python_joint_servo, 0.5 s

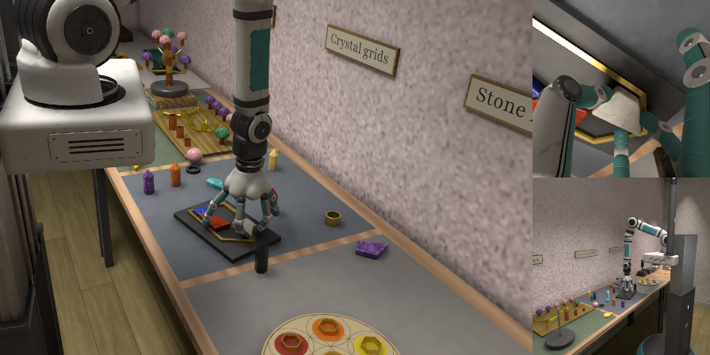R joints -27 57 120 5 3 109, 394 175 840, -1 0 -100, 7 -100 0, 42, tips 0 -29 145, 89 -29 145, 17 23 146, -17 23 146, -89 -29 145. Torso joints 867. Base. Camera 104 -775 1480, 29 84 -46, 95 -30 6
arm.servo_j([-0.477, 0.993, 2.100, 0.086, 0.051, 1.896])
arm.gripper.move(0.042)
arm.move_thumb(0.000, -0.029, 0.145)
arm.move_index(0.089, -0.029, 0.145)
arm.move_middle(0.017, 0.023, 0.146)
arm.move_ring(-0.017, 0.023, 0.146)
arm.move_little(-0.089, -0.029, 0.145)
torso.move(0.867)
base.move(0.000, 0.000, 0.000)

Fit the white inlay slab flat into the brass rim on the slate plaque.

arm.servo_j([-0.477, 0.994, 2.096, 0.084, 0.054, 1.898])
arm.gripper.move(0.045)
arm.move_thumb(0.000, -0.031, 0.146)
arm.move_middle(0.018, 0.025, 0.146)
arm.move_ring(-0.017, 0.024, 0.146)
